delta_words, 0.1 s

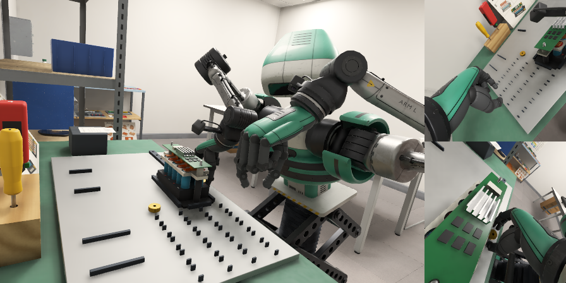R 9 283 711, -1 100 0, -53 0 85, 37, tips 15 21 124, 24 73 125, 6 73 125, -10 40 66, -21 39 60. L 98 164 433, 0 100 -1, 98 0 21, 13, tips 15 -27 124, 15 -67 125, 6 -44 74, -10 -41 66, -22 -39 59. Base. Camera 313, 3 24 97, 99 -13 0

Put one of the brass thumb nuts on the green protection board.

R down 4 tipaway 0 open 1t500500500i499500500m500500500r500500500l500500500 L right 0 close 1t500500500i500500500m500500500r500500499l500500500 B500500500
